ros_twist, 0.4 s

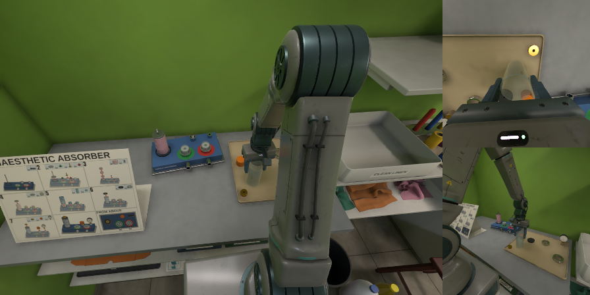R 455 -60 92, 0 1 -100, -3 100 1, 61. Base. Camera 2 138 723, 67 -10 -73, -15 -99 0

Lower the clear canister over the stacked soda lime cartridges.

twist: {linear: {x: 0.004, y: 0.006, z: 0.023}, angular: {x: 0.00, y: 0.00, z: 0.00}}
gripper: {position: 0.047}
cmd_vel: {linear: {x: 0.000, y: 0.000}, angular: {z: 0.000}}
